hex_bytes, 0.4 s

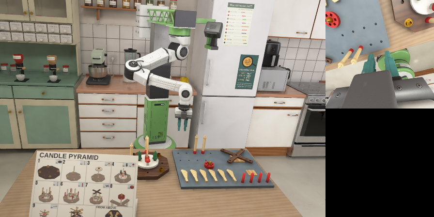R 151 633 1332, -1 100 0, -100 -1 2, 25. Base. Camera 834, 2 36 93, 100 -6 0

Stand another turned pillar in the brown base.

69E41685880680D6CBBC3800800800
